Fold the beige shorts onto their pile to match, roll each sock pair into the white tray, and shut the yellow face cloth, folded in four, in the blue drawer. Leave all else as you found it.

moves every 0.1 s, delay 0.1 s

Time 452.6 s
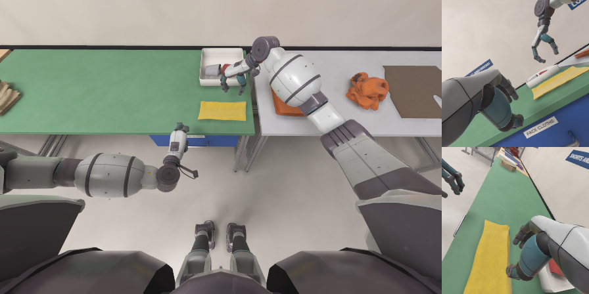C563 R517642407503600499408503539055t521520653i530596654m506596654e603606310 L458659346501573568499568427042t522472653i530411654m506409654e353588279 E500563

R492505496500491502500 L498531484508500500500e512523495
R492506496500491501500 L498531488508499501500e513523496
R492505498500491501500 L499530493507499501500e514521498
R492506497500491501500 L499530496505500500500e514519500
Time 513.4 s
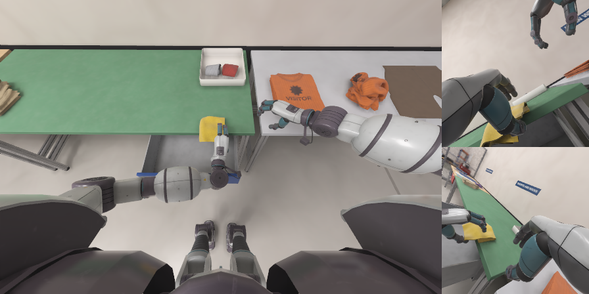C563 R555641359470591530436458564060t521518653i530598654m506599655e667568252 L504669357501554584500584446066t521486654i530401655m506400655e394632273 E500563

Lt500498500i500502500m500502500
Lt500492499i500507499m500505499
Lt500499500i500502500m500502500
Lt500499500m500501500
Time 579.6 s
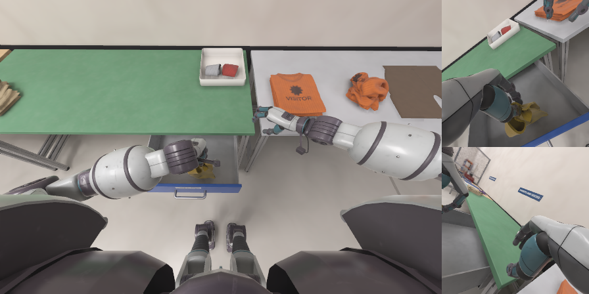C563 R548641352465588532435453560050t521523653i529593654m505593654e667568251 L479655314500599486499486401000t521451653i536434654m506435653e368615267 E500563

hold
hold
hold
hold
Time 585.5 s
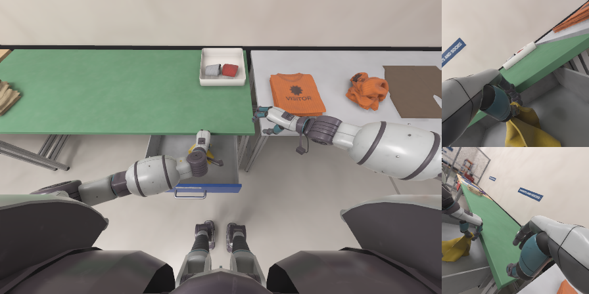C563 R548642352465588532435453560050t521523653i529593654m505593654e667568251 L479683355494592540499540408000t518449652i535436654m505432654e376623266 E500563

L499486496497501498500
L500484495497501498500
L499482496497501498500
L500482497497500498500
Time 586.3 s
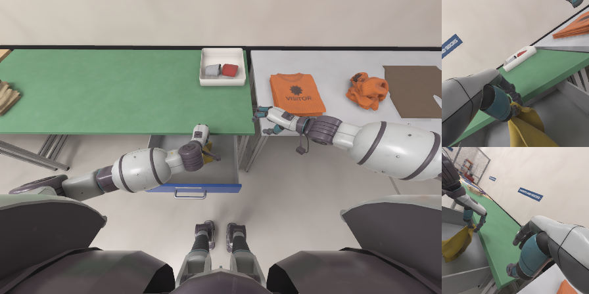C563 R548641352465588532435453560050t521523653i529593654m505593654e667568251 L479669351500595531499531405000t518449652i535436654m505432654e370617269 E500563

L500475501497500500500
L500474500497500500500e497491510
L500473500497500500500e497490512
L499471501496500500500
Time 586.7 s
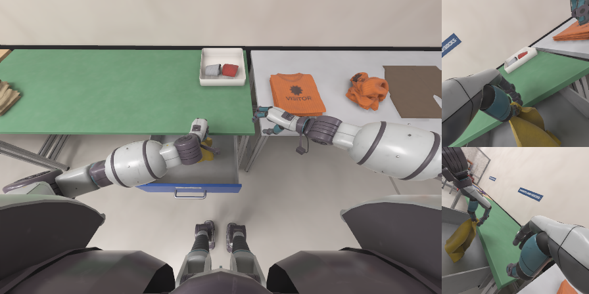C563 R548642352465588532435453560050t521523653i529593654m505593654e667568252 L479658351500596527499527404000t518449652i535436654m505432654e369614272 E500563

L499472501496500500500
L498470501496500500500
L498469501496500500500
L498469501496500501500t507468486e499489516
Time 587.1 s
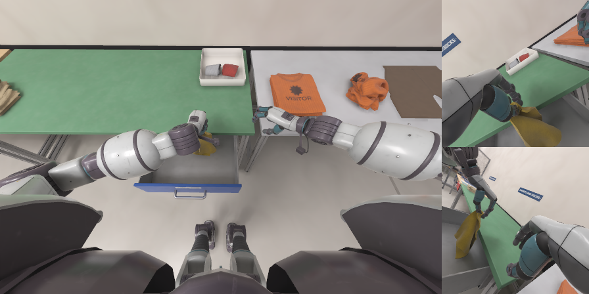C563 R548642352465588532435453560050t521523653i529593654m505593654e667568251 L478646351501598522499522402000t518449652i535436654m505432654e368610276 E500563

L499469501496500500500e500488517
L499469501496500500500e500489516
L498468501496500500500e501489515
L498469501496500501500e502489516
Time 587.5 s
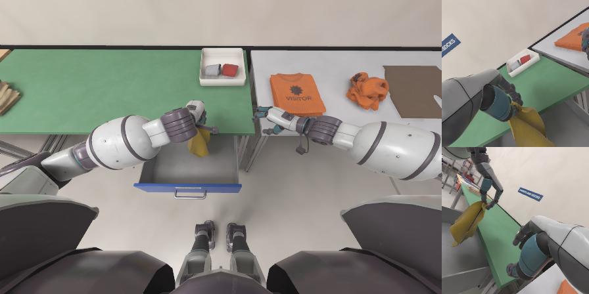C563 R548641352465588532435453560050t521523653i529593654m505593654e667568251 L478633351501599517499517401000t518449653i536436654m505432654e368606282 E500563

L499468501497500501500e503489517
L499469502496500500500e504489517
L499468504496500500500e504488518
L498466506496500500500e505487520
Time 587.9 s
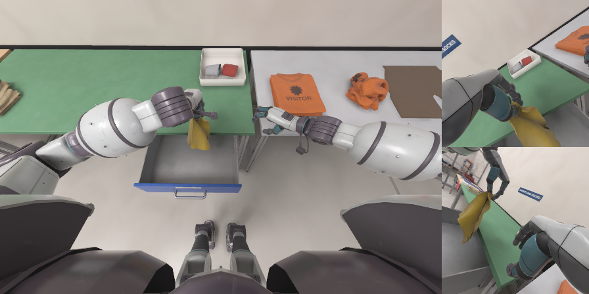C563 R548642352465588532435453560050t521523653i529593654m505593654e667568251 L477620352500599512499512401000t518449653i535436654m505432654e369601289 E500563

L498466507496500500500e506487520
L498467508496500500500e506487520
L498468510497500501500e507486520
L498470511497500501500e507486519
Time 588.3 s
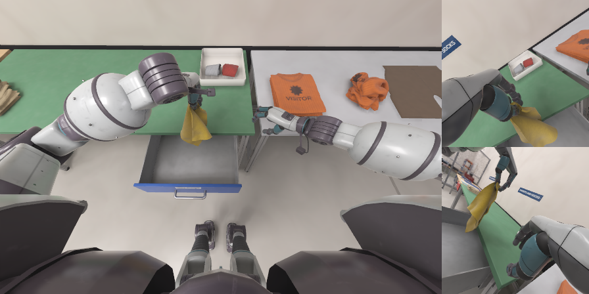C563 R548641352465588532435453560050t521523653i529593654m505593654e667568251 L476606354501600507499507400000t518449653i535436654m505432654e371596297 E500563

L498472511497500500500e507486517
L498474512496500500500
L498477512496500500500
L498480513497500500500e501480514
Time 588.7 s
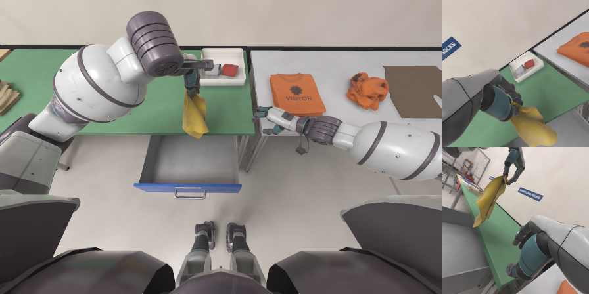C563 R548642352465588532435453560050t521523653i529593654m505593654e667568251 L476595359500600502499502400000t518449653i535436654m505432654e373590304 E500563

L498484514498500500500e496474513
L497485515498500500500e497477511
L498488517497500500500e502487509
L498487519497500500500
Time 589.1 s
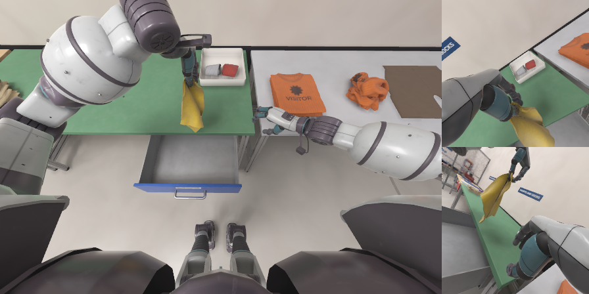C563 R548641351465588532435453560050t521523653i529593654m505593654e667568251 L475588364500600498499498400000t518449653i535436654m505432654e373581309 E500563

L498489521
L498491522498500500500
L498492522
L498492522499500500500
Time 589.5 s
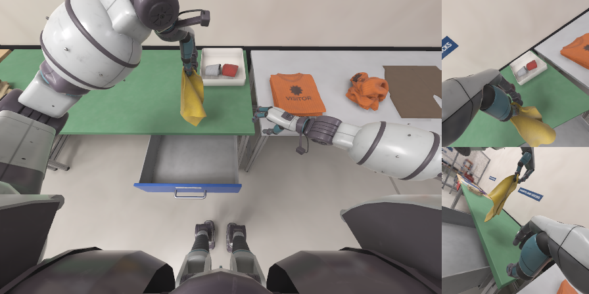C563 R548642352465588532435453560050t521523653i529593654m505593654e667568251 L474584373500600495499495400000t518449653i535436654m505432654e376578313 E500563

L498495521499500500500
L498495520498500500500
L498496519
L499496517499500500500
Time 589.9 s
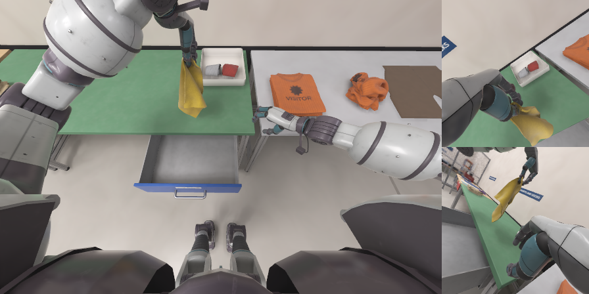C563 R548642352465588532435453560050t521523653i529593654m505593654e667568251 L473582382500600492499492400000t518449653i535436654m505432654e378576316 E500563

L499499510
L500499503
hold
hold
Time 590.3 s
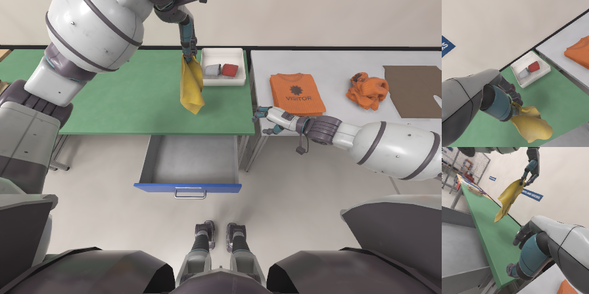C563 R548642352465588532435453560050t521523653i529593654m505593654e667568251 L473581385500600491499491400000t518449653i535436654m505432654e380575318 E500563

hold
hold
hold
hold
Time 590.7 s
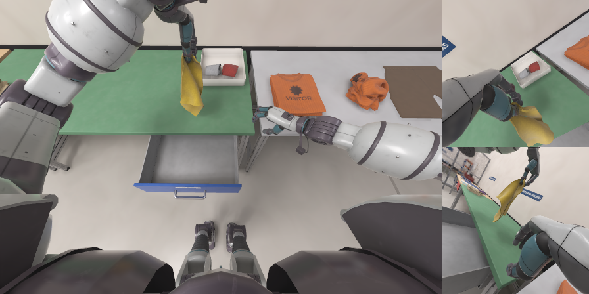C563 R548642352465588532435453560050t521523653i529593654m505593654e667568251 L473581385500600491499491400000t518449653i535436654m505432654e380575318 E500563

hold
hold
hold
hold
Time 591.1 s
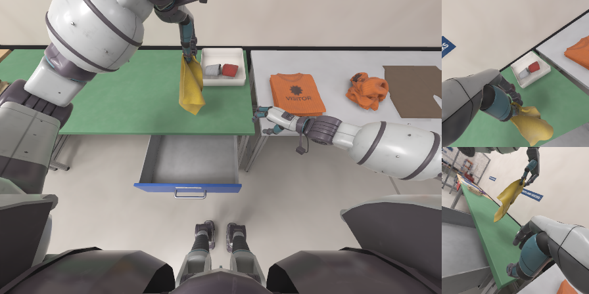C563 R548642352465588532435453560050t521523653i529593654m505593654e667568252 L473581385500600491499491400000t518449653i535436654m505432654e380575318 E500563

hold
hold
hold
hold
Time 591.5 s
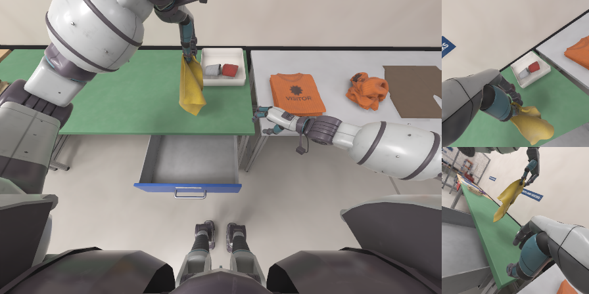C563 R548642352465588532435453560050t521523653i529593654m505593654e667568251 L473581385500600491499491400000t518449653i535436654m505432654e380575318 E500563

hold
hold
hold
hold
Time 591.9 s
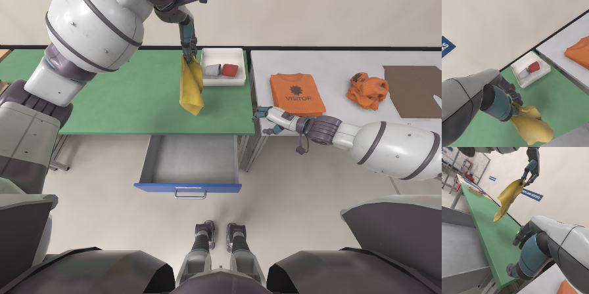C563 R548642352465588532435453560050t521523653i529593654m505593654e667568251 L473581385500600491499491400000t518449653i535436654m505432654e380575318 E500563

hold
hold
hold
hold
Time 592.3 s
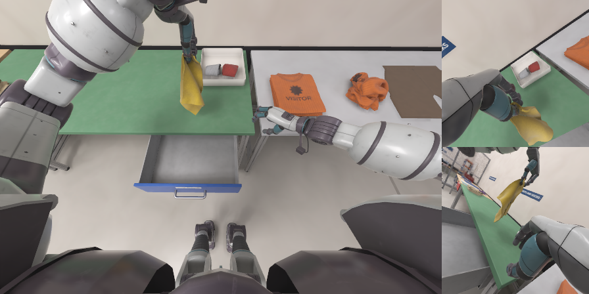C563 R548642352465588532435453560050t521523653i529593654m505593654e667568251 L473581385500600491499491400000t518449653i535436654m505432654e380575318 E500563

hold
hold
hold
hold
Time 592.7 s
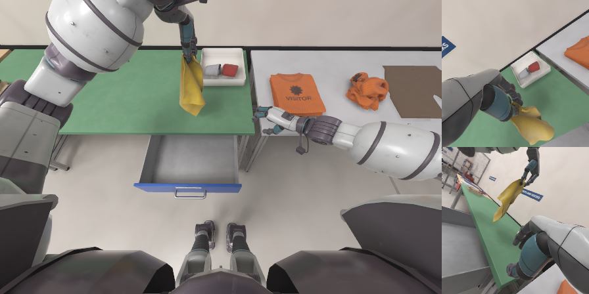C563 R548642352465588532435453560050t521523653i529593654m505593654e667568251 L473581385500600491499491400000t518449653i535436654m505432654e380575318 E500563

hold
hold
hold
hold
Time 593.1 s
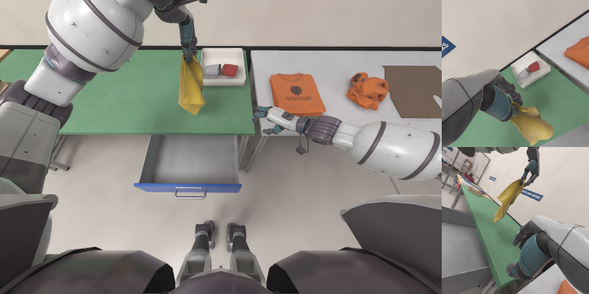C563 R548642352465588532435453560050t521523653i529593654m505593654e667568251 L473581385500600491499491400000t518449653i535436654m505432654e380575318 E500563

hold
hold
hold
hold
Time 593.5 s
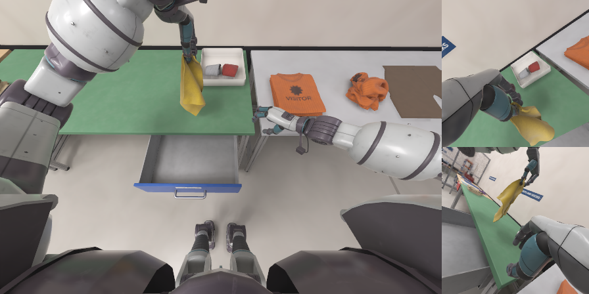C563 R548642352465588532435453560050t521523653i529593654m505593654e667568251 L473581385500600491499491400000t518449653i535436654m505432654e380575318 E500563

hold
hold
hold
hold
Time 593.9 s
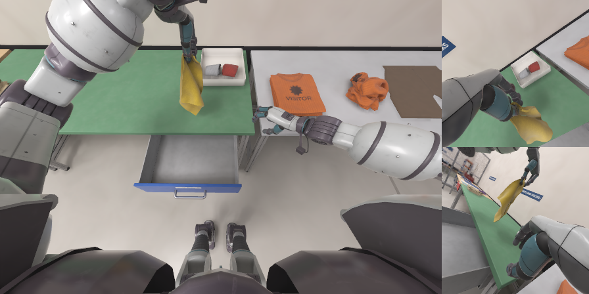C563 R548642352465588532435453560050t521523653i529593654m505593654e667568251 L473581385500600491499491400000t518449653i535436654m505432654e380575318 E500563

hold
hold
hold
hold
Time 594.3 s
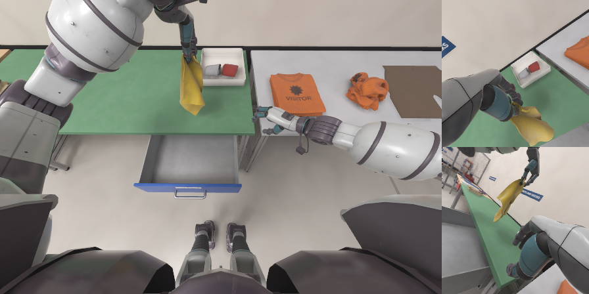C563 R548642352465588532435453560050t521523653i529593654m505593654e667568251 L473581385500600491499491400000t518449653i535436654m505432654e380575318 E500563

hold
hold
hold
hold
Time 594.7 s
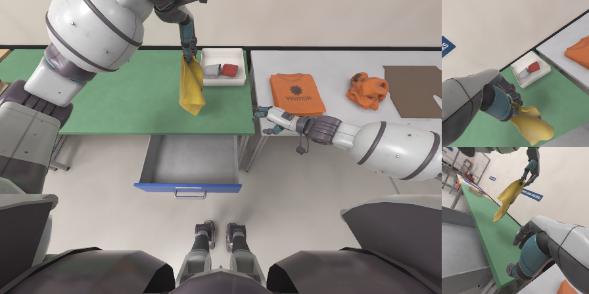C563 R548642352465588532435453560050t521523653i529593654m505593654e667568251 L473581385500600491499491400000t518449653i535436654m505432654e380575318 E500563

hold
hold
hold
hold
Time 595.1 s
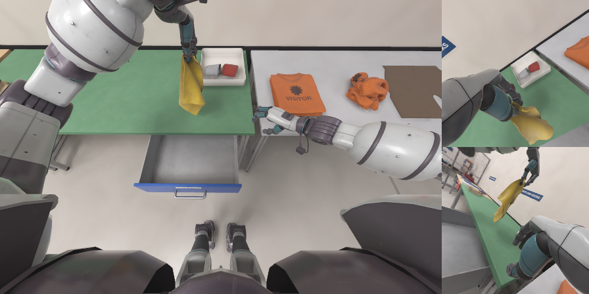C563 R548642352465588532435453560050t521523653i529593654m505593654e667568251 L473581385500600491499491400000t518449653i535436654m505432654e380575318 E500563

hold
hold
hold
hold
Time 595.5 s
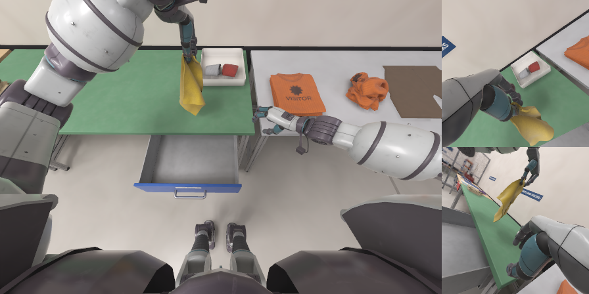C563 R548642352465588532435453560050t521523653i529593654m505593654e667568251 L473581385500600491499491400000t518449653i535436654m505432654e380575318 E500563

hold
hold
hold
hold
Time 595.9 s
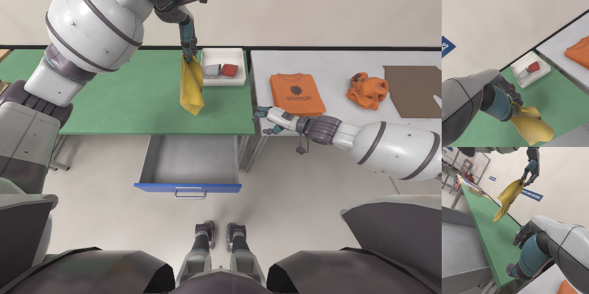C563 R548642352465588532435453560050t521523653i529593654m505593654e667568251 L473581385500600491499491400000t518449653i535436654m505432654e380575318 E500563

hold
hold
hold
R499497504499500502500t500498500i500501500m500502500 L500500499500503500500
R498494508498499503500t500497500i500503500m500503500 L499500499500507500500
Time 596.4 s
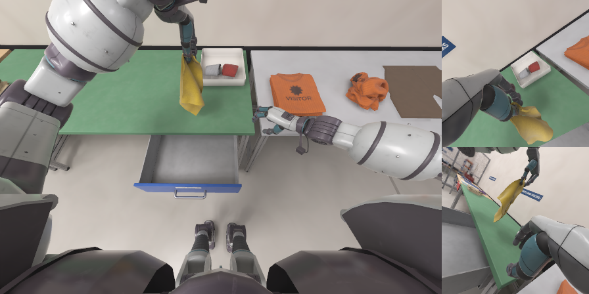C563 R548642352465588532435453560050t521523653i529593654m505593654e667568251 L473581385500600491499491400000t518449653i535436654m505432654e380575318 E500563

R497493511496499504500 L498500499500509500500
R497492512496499505500 L498500499500510499500
R497492512496500505500 L499501498500510499500
R497492511496500505500 L499500498500509500500
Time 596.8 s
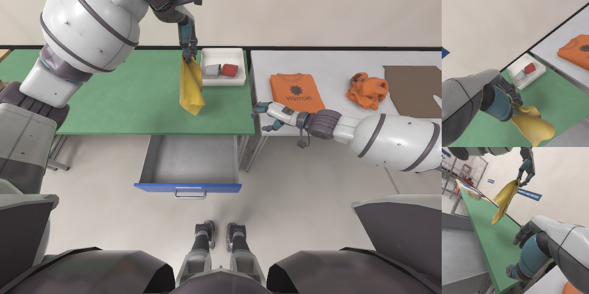C563 R547639356460588527437452561055t521520653i530596654m505596654e666564258 L472581385499600492488492401000t518449653i535436654m505432654e378575316 E500563

R496493510496499505500 L499500497500509500500
R497493511496499505500 L499499498500510500500e493496496
R496492511496499505500 L499500498500510500500t507468485
R496492513495500505500 L498499498500511500500
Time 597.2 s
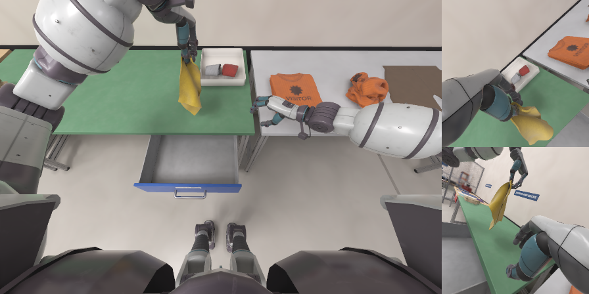C563 R545636360453586522440451563055t521520653i530596654m505596654e665556266 L472581384497600492474492404000t519449653i536436654m505433654e375575314 E500563

R494490514494499506500e493479525 L499500497499513499500
R493490516494499507500e491480527 L499500497499514499500
R493490516494499507500e490480526 L498500498500515499500
R493490517493499507500 L498500498500515500500
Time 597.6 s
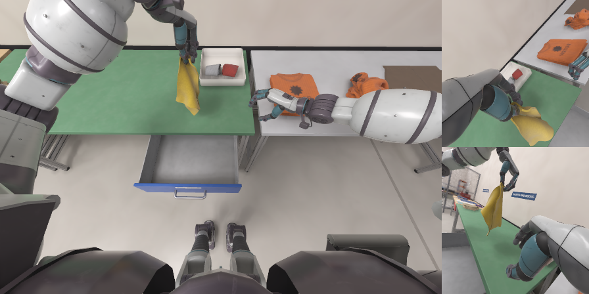C563 R542631365446583516444451567055t521520653i530596654m505596654e663548276 L472581383496600492457491410000t519449653i536436654m506433654e373574312 E500563

R492489517493499508500 L498500497500516500500
R491491516493499508500 L499501496500516500500
R491492516493499508500 L498500496500516499500
R491491517494499508500 L499499496499517499500
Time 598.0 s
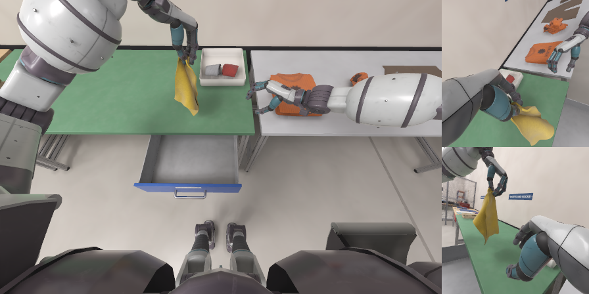C563 R539627372436577507449451571055t521520653i530596654m505596654e658541286 L471581382494600494438491422000t519449653i536435654m506433654e371574311 E500563

R490492517493499509500 L498500496499517500500
R489493516493499509500 L498500496500518500500
R488493516493499509500t500499500i500501500m500501500 L498500496500518500500
R488495516492499507500t500497500i500502500m500502500 L498500496499518500500
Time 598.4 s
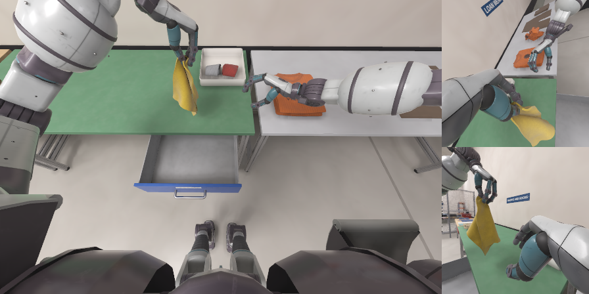C563 R534623379427568499454452575055t521520653i530596654m505596654e652538296 L470581380493600495421491440000t520449653i536435654m506433654e370574310 E500563

R488496516491498506500e485501520 L498500496499518500500m501511495
R487495516491496506500e484502520 L498500496500518499500
R486496515490495505500e482502521 L498501496500518500500
R485495516490495504500e480501522 L498499495500518500500
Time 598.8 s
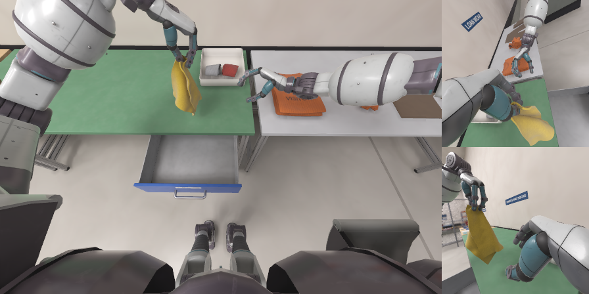C563 R529621385421560488455457579060t521518653i530598654m505598654e646538304 L469581378492600497408492463000t520450653i536435655m505434654e370575310 E500563

R485496515490495504500e480502522 L498499495499518500500
R484497514490495504500e478502523 L499501495499518500500
R483496515490495504500e477503522 L499500496499517500500
R483494516490495504500e477505520 L498498496500517500500i493521490
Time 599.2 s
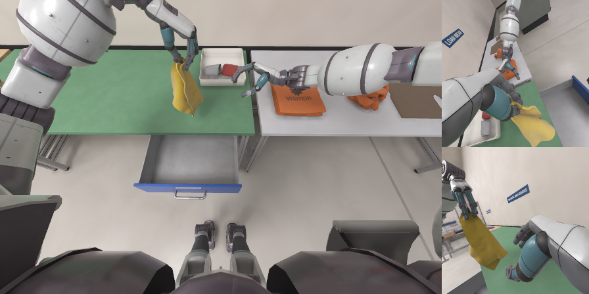C563 R523619390419552473452467581060t521518653i530598654m505598654e637538313 L468581376492600499401492488000t520450653i536435655m505434654e372575311 E500563

R483498514490495504500e476507520 L498500495500517500500
R482498513491495504500 L498501495499517500500
R481496513491495504500e475507518 L498499496499517501500i498523489
R481497513491495504500e477512515 L498499496500517501500
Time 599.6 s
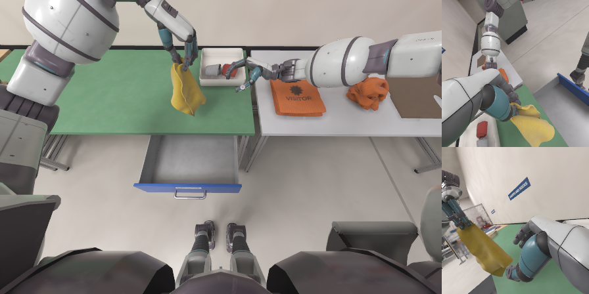C563 R515617396419542460447475581060t521517653i530598654m505598654e627540322 L468581374492600501401492512000t518449653i530433655m505434654e374575313 E500563

R482499512490495504500e476513515 L499500495500517500500
R482500511490496504500 L499501495499516500500
R481497511491496504500 L498500496500516501500e502489506
R481498511492496503500 L498500496500515501500e498482505
